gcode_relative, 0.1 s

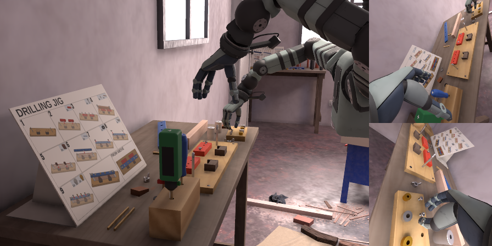R 482 -363 49, 0 0 -100, 66 75 0, 25, tips 12 20 105, 20 58 106, 6 58 105, -8 34 55. L 413 322 285, -1 0 -100, -86 51 1, 81, tips 13 10 103, 18 -89 104, 3 -89 105, -11 -90 102. Base. Camera 251 1181 432, 26 -94 -23, -96 -27 0

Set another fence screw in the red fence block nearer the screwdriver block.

T1 G91 G1 X0.2 Y-0.1 Z-3.1 A0.0 B0.0 C0.0 S13.2
T1 M100 (thumb) 0.1 1.0 0.0
T1 M100 (index) 0.0 -1.8 0.1
